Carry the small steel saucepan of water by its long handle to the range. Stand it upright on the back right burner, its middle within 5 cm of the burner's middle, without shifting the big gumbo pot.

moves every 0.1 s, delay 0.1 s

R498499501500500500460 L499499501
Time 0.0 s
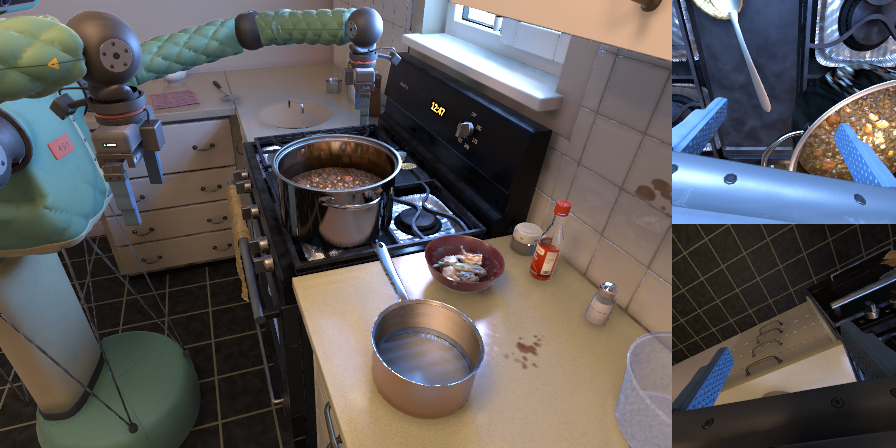C534 R433584394500600500495500600110e335527313 L523602531500600500505500400110e438564624

R500499498499502498460
R504500492499504496460
R510501484498507491460 L498498501
R515503476496511486480
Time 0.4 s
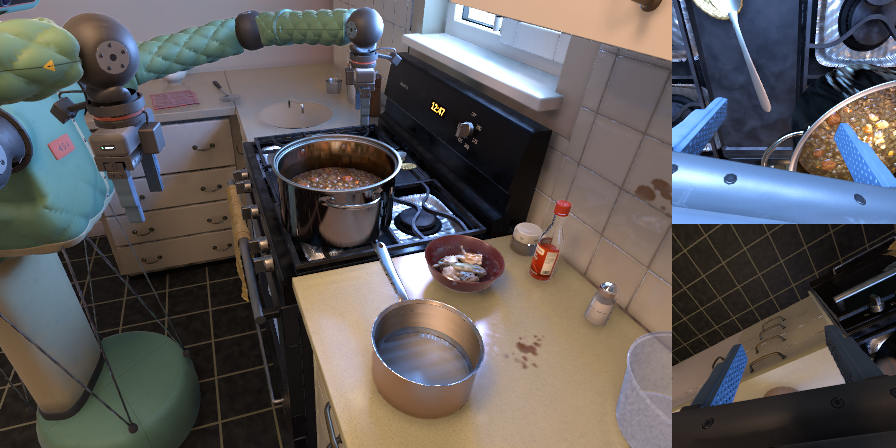C534 R434585391504600499499501600069e334529313 L523602531500600500505500400110e438564623

R523505470496513480500
R531506467496514475500
R538506467497513471500
R543505470498511468500
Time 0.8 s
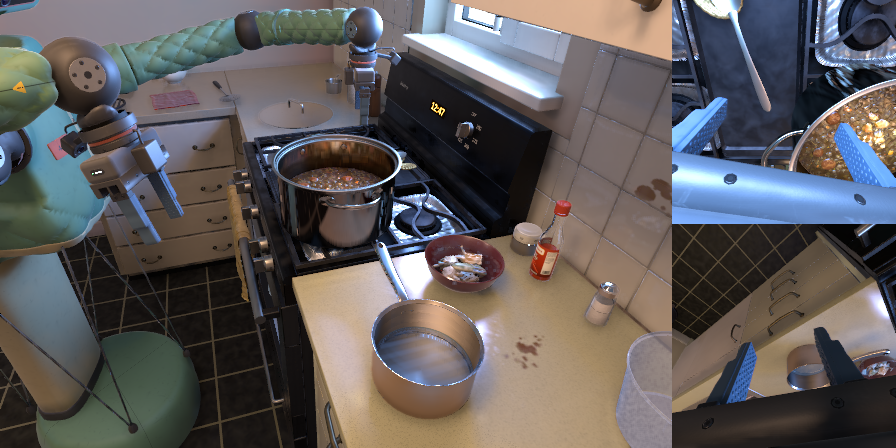C534 R444587380528596492516504599060e327539308 L523601531500600500505500400110e438564623

R547503477499507466500e495528491
R548501484501503466500e499524493
R550501492502498465500
R551502500501492466500
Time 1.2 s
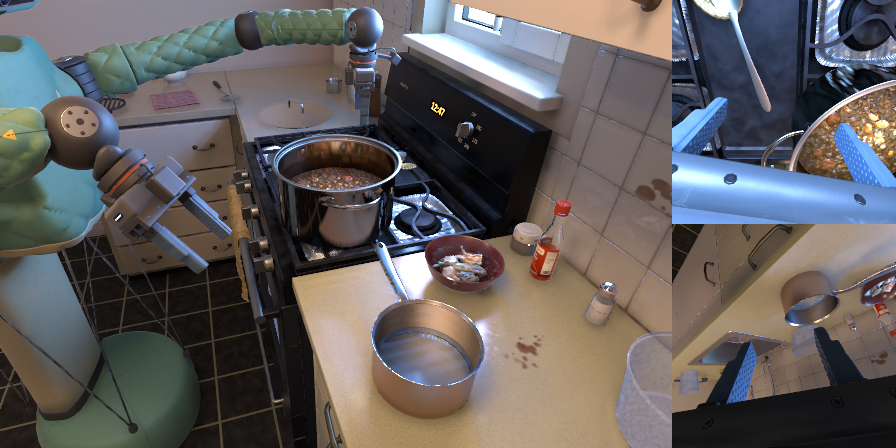C534 R467590369572568487526491596060e323550305 L523602531500600500505500400110e438564623

R551503511499489469500
R554504520497488470500
R554503525495490474500
R552501526494493477500
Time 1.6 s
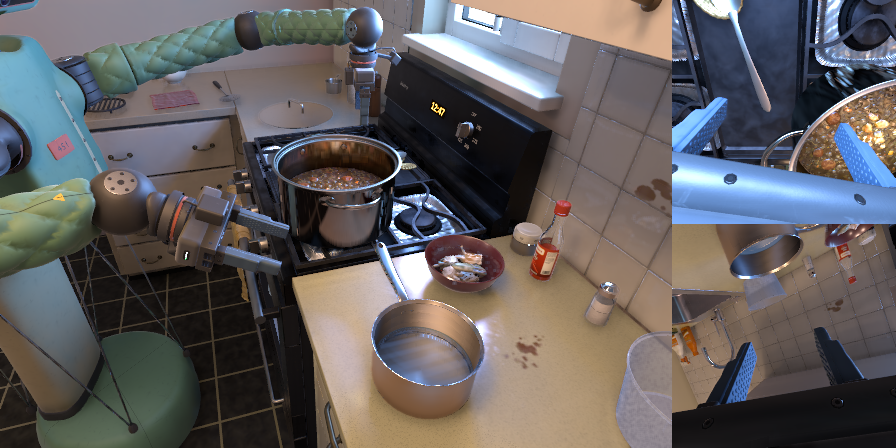C534 R486591373594535498508485599060e332568301 L523602531500600500505500400110e438564623

R550499526493495480500
R550498525492496481500
R551499526491494483500
R552503527488489485500e553561524 L498498501
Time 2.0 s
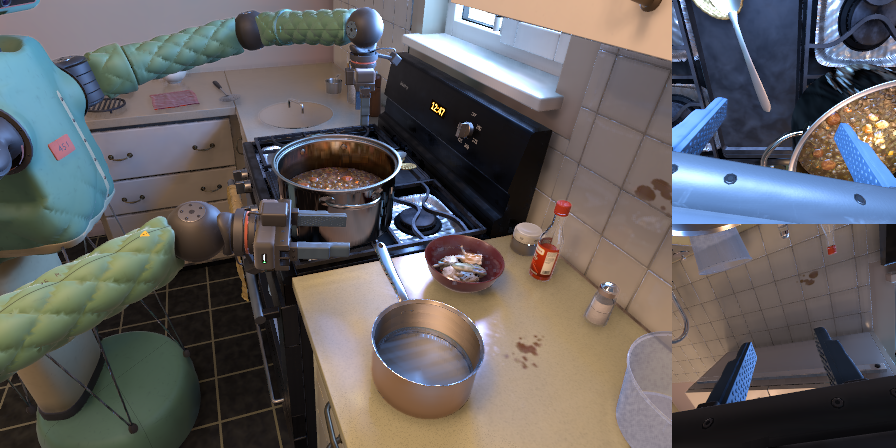C534 R512592384600503505495496600060e355600303 L523602531500600500505500400110e438564624

R550506528484484486500
R544508528481479487500
R534508526480476488500
R526506523480474489500
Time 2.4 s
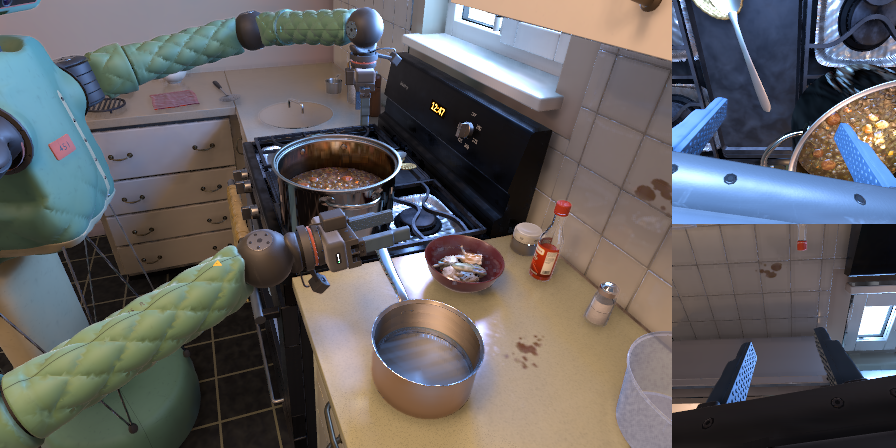C534 R532595396594489532471523593060e372618311 L523602531500600500505500400110e438564624

R519506519481474490500
R513506514481475492500e529483509
R510508511481477494500
R509511510480480498500
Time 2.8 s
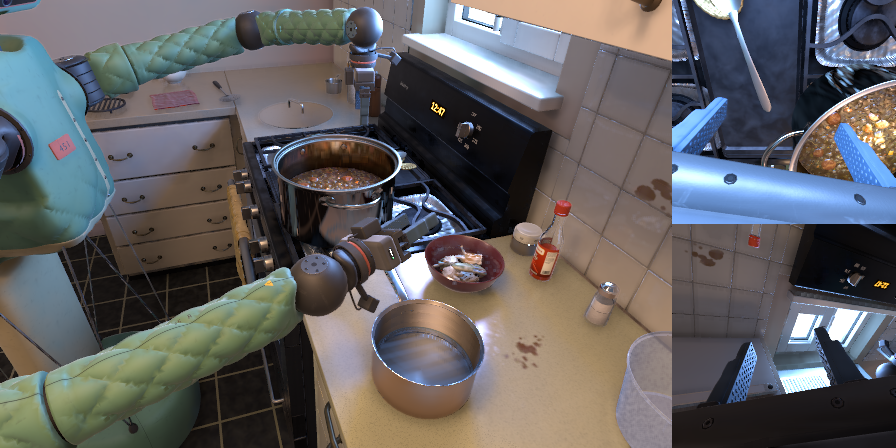C534 R541599403574492566446551567060e383613314 L523602531500600500505500400110e437564624

R508513510479482501500e533480513
R507513509477485504500
R505516508476488507500
R503515506475490509500 L498498502
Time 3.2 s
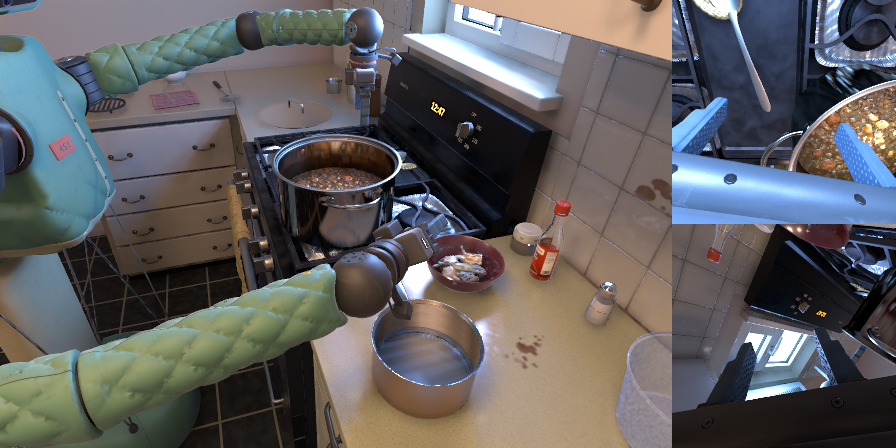C534 R545606407556516581432565534060e393604318 L523602531500600500505500400110e437564624

R501518505473493511500
R499519503470495513500
R496518501468498513500
R493516499467500511500
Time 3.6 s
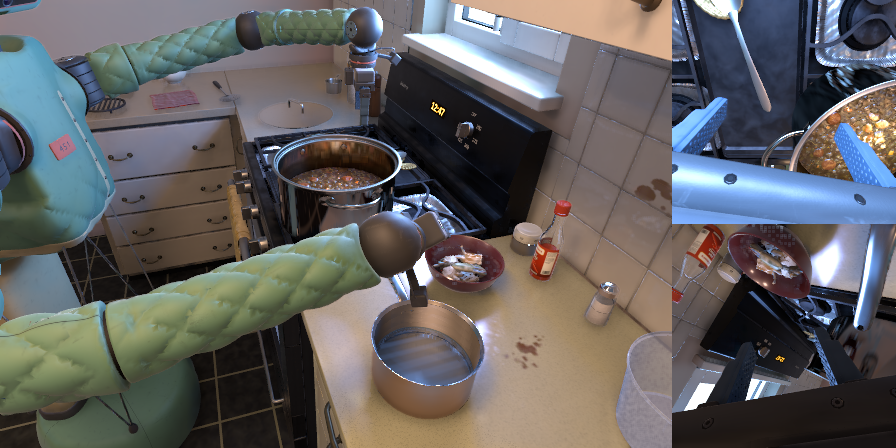C534 R545614408541556572419559500060e403590322 L523602531500600500505500400110e437564624

R491514498466502510500
R490512496466504509500
R489510496467505508500
R488509495467506507500
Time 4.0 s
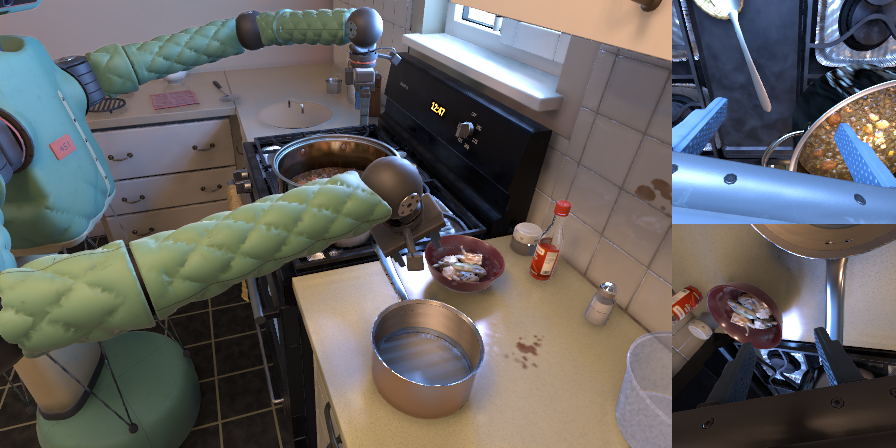C534 R542621406533588535411542479060e410577327 L523602531500600500505500400110e437564624

R489508494467506506500e529475528
R489507494466507506500
R489505494467508506500
R489504495469507506500
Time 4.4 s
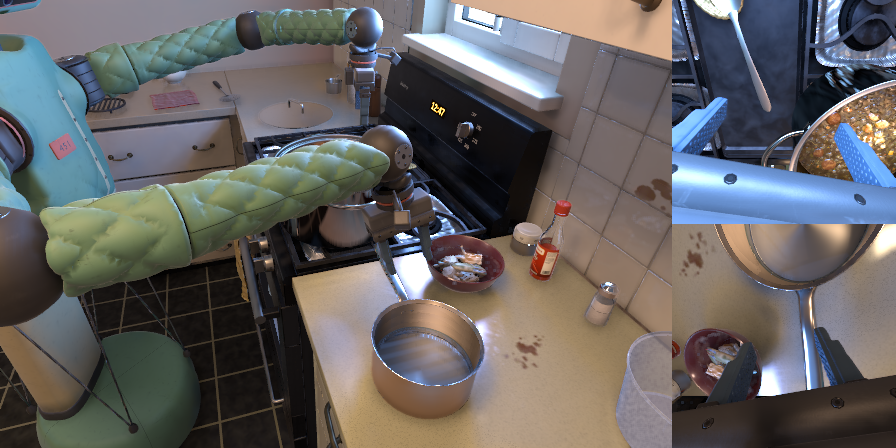C534 R538624403527596492407524473060e418565336 L523602531500600500505500400110e437563624

R489503497473506506500
R490502498478505506500
R492501499484504505500e522492528
R494499500489503503500e518496523 L498498500
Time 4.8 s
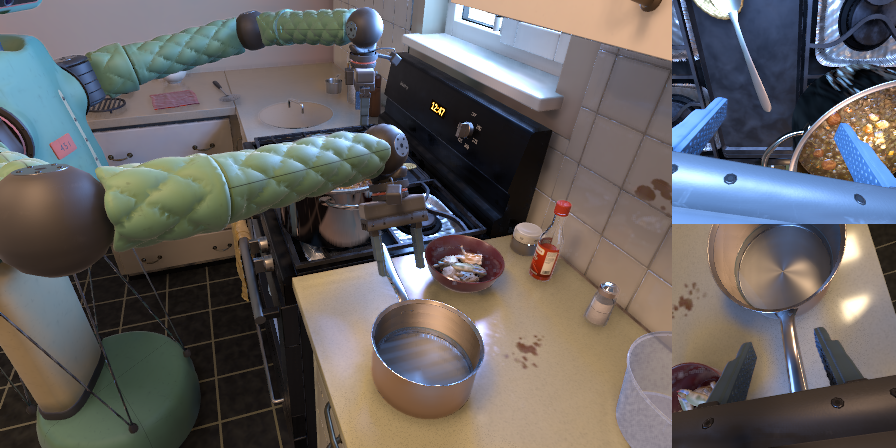C534 R534626400515586451403504477060e427559347 L523602531500600500505500400110e438563624

R496499501494502502500
hold
hold
hold
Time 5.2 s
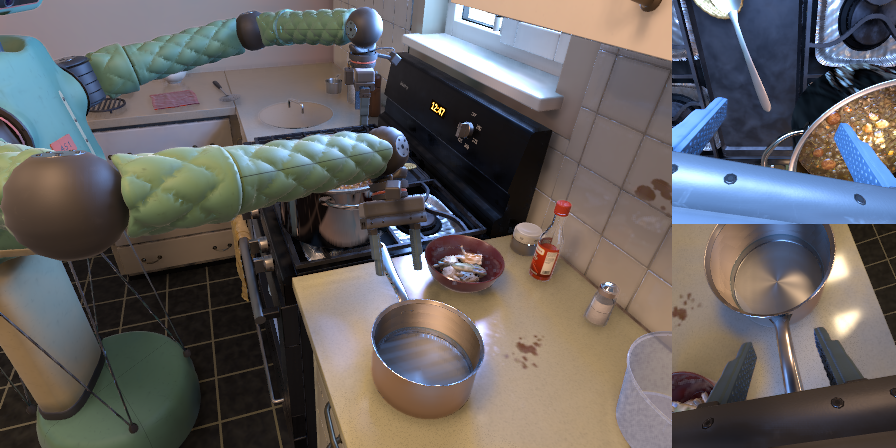C534 R533626400512582444402500479060e430557351 L523602531500600500505500400110e437563624

hold
R498498502
R497497503
R497496502 L499498501
hold
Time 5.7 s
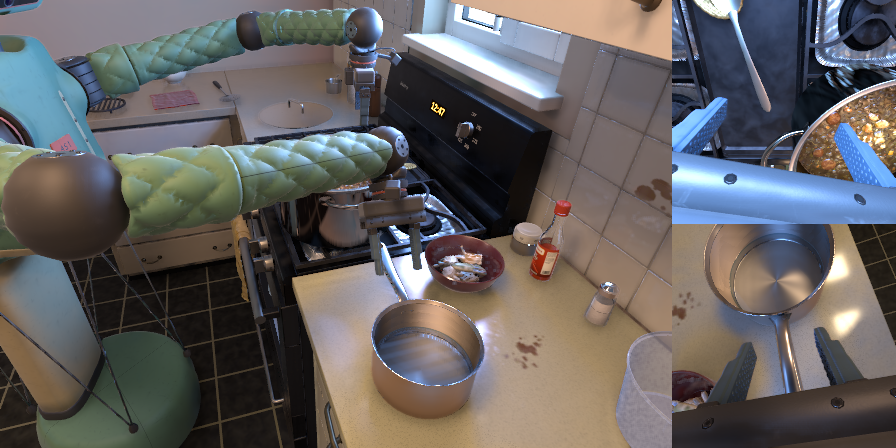C534 R533626401512582444402500479060e430557351 L523602531500600500505500400110e437564624

hold
hold
R500503499500500500490
R501508497
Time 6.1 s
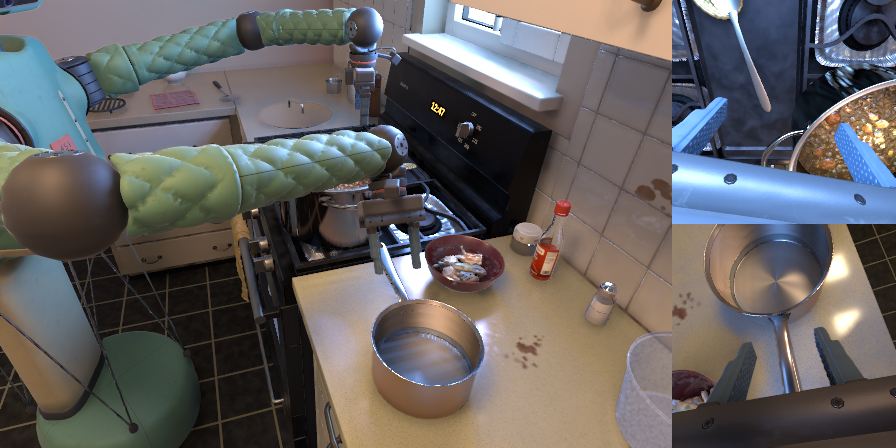C534 R533626401512582444402500479060e430557351 L523601531500600500505500400110e438563624

R502516494
R502522491
R503528489
R503527489
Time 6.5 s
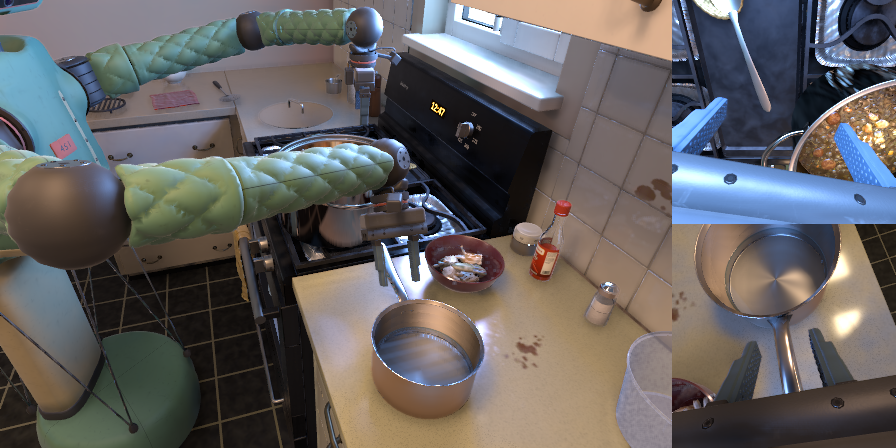C534 R534633398511582444402500479050e431560350 L523601531500600500505500400110e438564624

R502524490
R502518492e508510507
R501512495
R500508497
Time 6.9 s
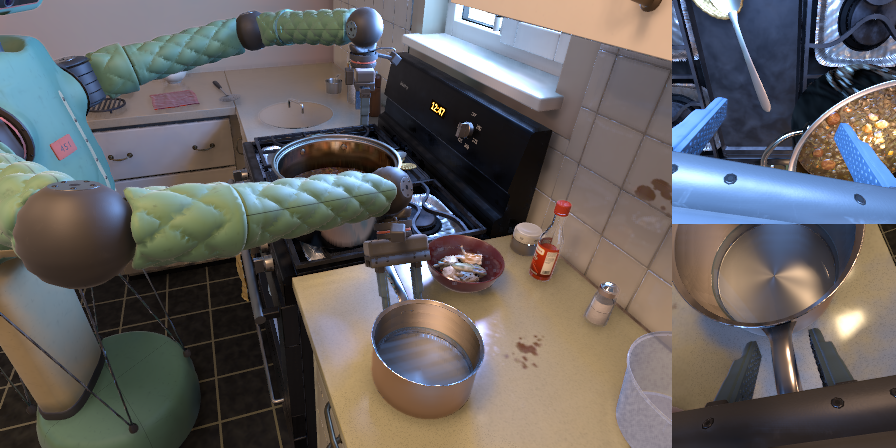C534 R536644393512582444402500479050e431565349 L523602531500600500505500400110e437563624

hold
R499500500 L499499501
hold
R499498501500499500460
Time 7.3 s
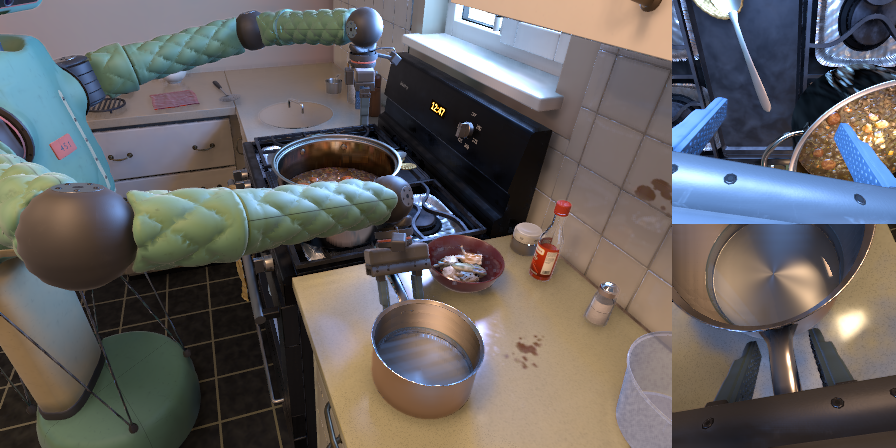C534 R536646392512582444402500479050e431566349 L523602531500600500505500400110e437563624

R499498501500499500460
R498498501500500500460
R498498501500500499460
R499498501500500499473
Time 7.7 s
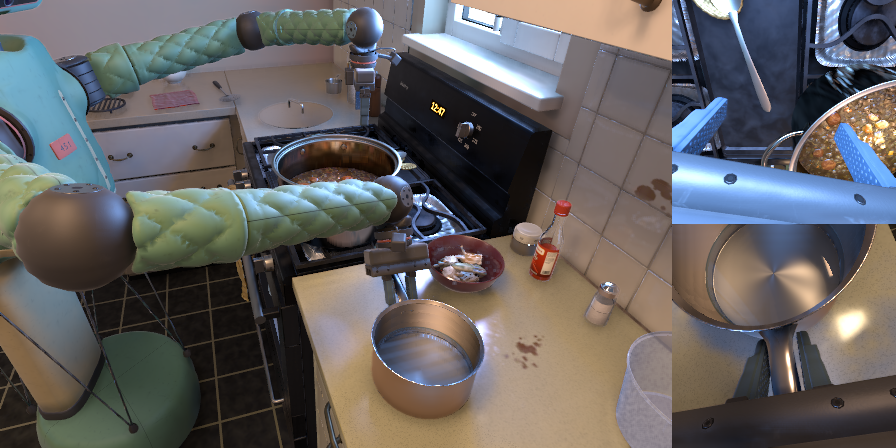C534 R536646392512582444402500479020e431566349 L523602531500600500505500400110e437563624

hold
hold
hold
hold
